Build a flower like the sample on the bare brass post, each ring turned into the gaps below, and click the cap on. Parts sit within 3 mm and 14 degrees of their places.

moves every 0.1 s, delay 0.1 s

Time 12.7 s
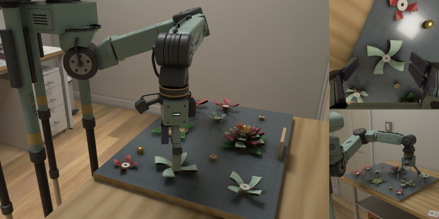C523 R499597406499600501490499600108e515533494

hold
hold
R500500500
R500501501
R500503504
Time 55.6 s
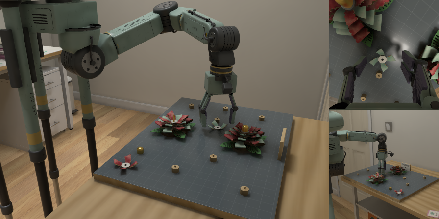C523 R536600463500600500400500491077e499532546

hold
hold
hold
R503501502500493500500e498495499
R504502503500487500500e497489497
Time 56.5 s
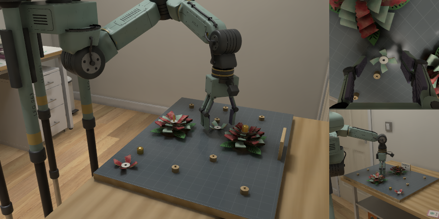C523 R537602464500600501404500473077e495520541

hold
hold
R500500500500500500480
hold
hold
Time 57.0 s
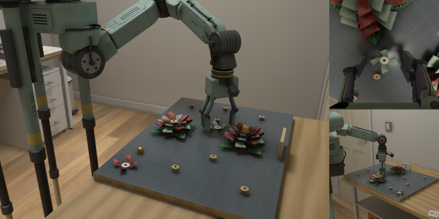C523 R537603464500600500404500472077e495517540

hold
hold
hold
hold
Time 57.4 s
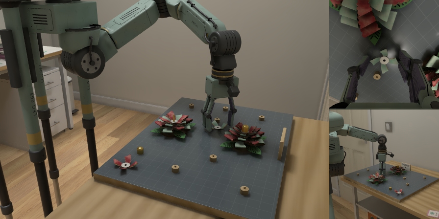C523 R537603464500600500404500472064e495517540

hold
R500500500
hold
hold
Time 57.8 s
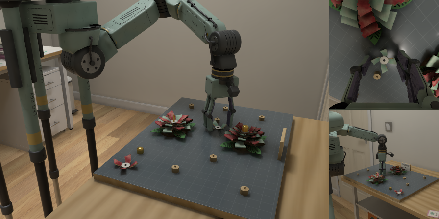C523 R537602464500600500404500472060e495517540

R500493500500500500497
R499485500500501500500e498503505
R496475499500505500500e499510510
R492469499500509500500e501515512
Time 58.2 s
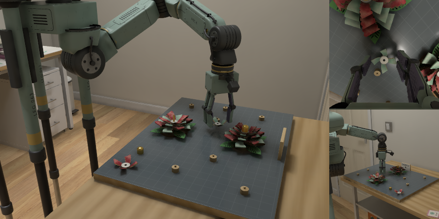C523 R536598464500600500404500474058e494518541

R485471499500513501500e502519513
R478478499500516501500e500515511
R475486498500518500500
R473492497500518500500
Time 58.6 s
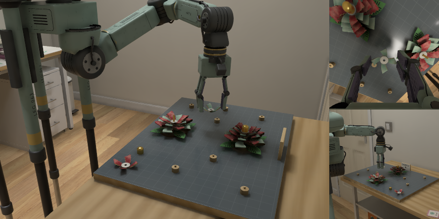C523 R529586464500600500400500494058e494524547

R472496498501518501500
R473498498500518501500
R472500497500518500500
R471501497500517500500
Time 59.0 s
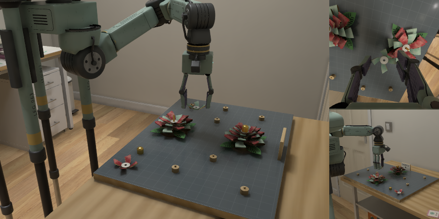C523 R517584463500600500402500522058e492526549

R468501497500518501500
R468501498500516501500e499502502
R477504498500511501500e499500501
R486507499500506501500e501502500
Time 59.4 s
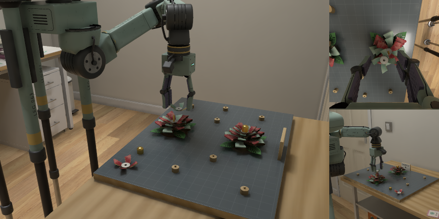C523 R504585462501600500411500545058e492527551

R494505500
hold
R500500500500500500500
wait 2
R500502499
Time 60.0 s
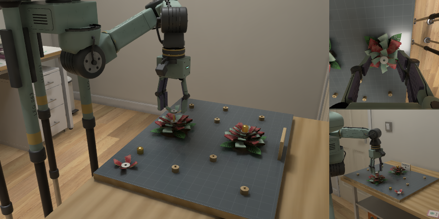C523 R501587461500600500412500548058e492528551

R500503499
R500504500
R500504500
R500504500
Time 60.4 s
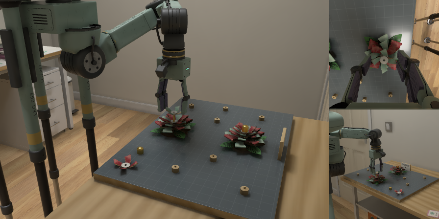C523 R501588461500600500412500548058e492528551

R500504500
R500505500
R500507500
R500507500
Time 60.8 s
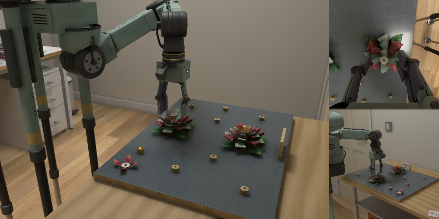C523 R501590461500600500412500548058e493529551

R500506500500500500516
hold
R500501500
hold
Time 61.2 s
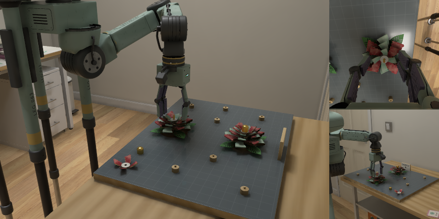C523 R501592461500600500412500548066e493530551

hold
hold
R497493495500502500500
R493487488500504500500
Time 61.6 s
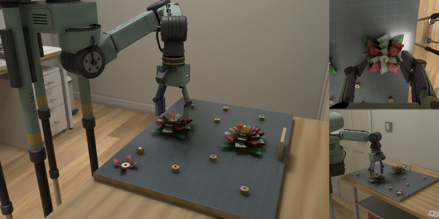C523 R501592461500600500412500548074e493530551

R488488479500509500503
R483492471500514500500
R483496469500517500500
R483498471500518500500e517496469
